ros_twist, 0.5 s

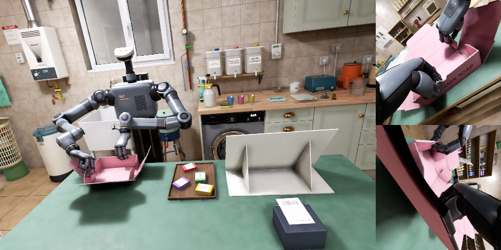R 605 -192 64, 59 3 -80, 4 100 6, 0, tips 17 43 121, 24 56 123, 6 56 123, -13 42 57. L 458 -45 65, 8 -2 -100, -99 13 -8, 0, tips 18 -43 120, 24 -56 123, 6 -56 122, -13 -55 121. Base. Camera 1535 335 614, -94 1 -35, 5 99 -10

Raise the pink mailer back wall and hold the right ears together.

right_twist: {linear: {x: -0.071, y: 0.021, z: -0.004}, angular: {x: -0.20, y: -0.44, z: -0.21}}
right_gripper: {position: 0.000}
right_thumb: {thumb_x: 0.000, thumb_y: 0.000, thumb_z: 0.000}
right_index: {index_x: 0.000, index_y: 0.000, index_z: 0.000}
right_middle: {middle_x: 0.000, middle_y: 0.000, middle_z: 0.000}
right_ring: {ring_x: 0.000, ring_y: 0.000, ring_z: 0.000}
left_twist: {linear: {x: 0.000, y: 0.000, z: 0.000}, angular: {x: 0.00, y: 0.00, z: 0.00}}
left_gripper: {position: 0.000}
left_thumb: {thumb_x: 0.000, thumb_y: 0.000, thumb_z: 0.000}
left_index: {index_x: 0.000, index_y: 0.000, index_z: 0.000}
left_middle: {middle_x: 0.000, middle_y: 0.000, middle_z: 0.000}
left_ring: {ring_x: 0.000, ring_y: 0.000, ring_z: 0.000}
cmd_vel: {linear: {x: 0.000, y: 0.000}, angular: {z: 0.000}}
